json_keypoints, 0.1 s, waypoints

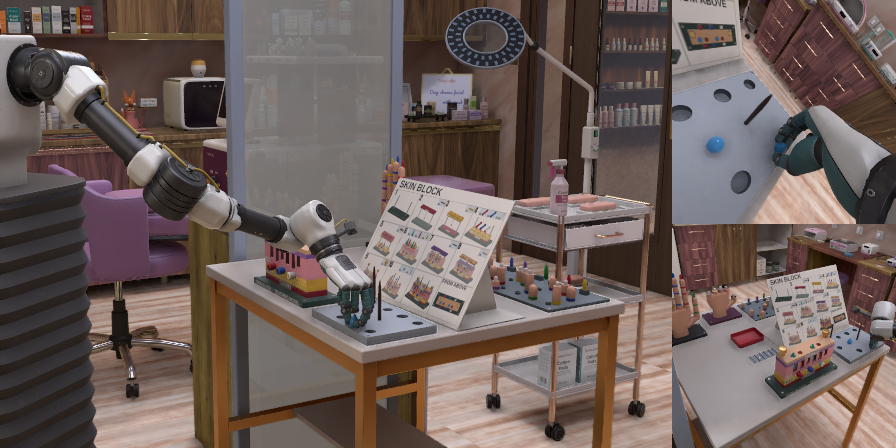R 244 -721 33, 0 0 -100, -30 -96 0, 14, tips 15 32 125, 24 61 126, 7 61 125, -10 40 67, -22 39 60. Base. Camera -1438 -1453 588, 89 41 -19, 42 -91 0
{"arm": {"points": [243.6, -721.5, 153.1, 248.5, -704.9, 33.1, 238.6, -736.9, 33.0], "thumb": [15.1, 32.3, 124.8], "index": [23.8, 60.7, 125.6], "middle": [6.5, 60.9, 125.4], "ring": [-9.9, 40.1, 66.5], "little": [-21.6, 39.2, 59.8]}, "base": [0.0, 0.0, 0.000]}

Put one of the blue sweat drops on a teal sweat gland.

{"arm": {"points": [246.2, -720.0, 175.2, 248.3, -709.5, 55.3, 242.4, -728.6, 55.2], "thumb": [16.1, 46.3, 120.8], "index": [22.8, 56.0, 123.5], "middle": [6.3, 54.7, 123.2], "ring": [-9.8, 40.1, 61.9], "little": [-20.1, 39.3, 55.6]}, "base": [0.1, -0.1, 0.001]}
